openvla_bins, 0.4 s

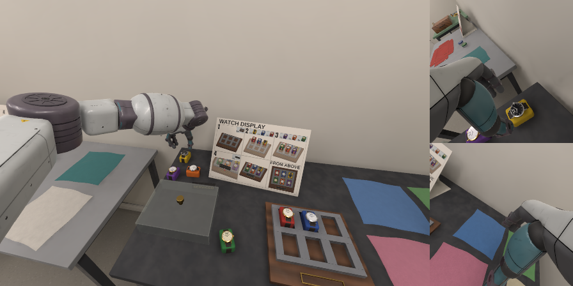R 700 119 365, 0 82 57, 17 -56 81, 119, tips 21 -13 152, 30 130 154, 6 130 155. L -170 11 906, 5 75 66, 94 18 -28, 63, tips 21 -17 154, 30 -99 154, 6 -100 155. Base. Head 10 35. Camera 1485, 0 -82 -57

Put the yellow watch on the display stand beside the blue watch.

128 128 128 128 128 128 255 128 128 128 128 128 128 128 128 128 129 142 153 128 118 119 134 128 128 128 128 128 128 128 128 128 128 128 128 128 128
